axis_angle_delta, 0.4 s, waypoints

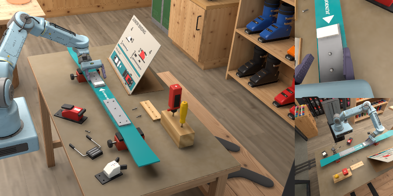R 511 239 81, 0 -77 -64, -100 0 0, 72. Base. Camera 36 -1384 1069, 37 75 -55, 91 -41 5

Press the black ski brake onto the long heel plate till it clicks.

position: 0.0 0.0 3.9; rotation: 0.85 0.17 0.49 0.1; gripper: 7.2
base: 0.0 0.0 0.0
